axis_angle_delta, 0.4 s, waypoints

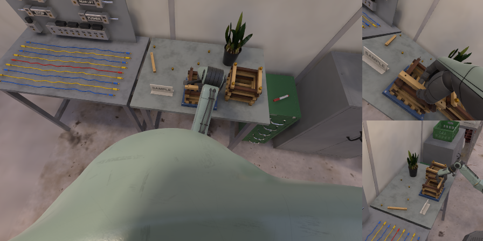R 603 -214 172, 4 2 -100, 96 -27 3, 13, tips 19 40 148, 28 73 148, 4 71 146, -14 48 80. Base. Camera 91 -12 878, 43 -8 -90, -19 -98 0

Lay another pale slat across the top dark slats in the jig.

position: 0.0 0.0 -0.6; rotation: -0.48 -0.87 -0.13 0.1; gripper: 0.0; thumb: 0.1 1.8 -0.6; index: 0.0 -0.8 -0.3; middle: 0.1 -0.8 -0.4; ring: 0.0 0.0 0.0
base: 0.0 0.0 0.0
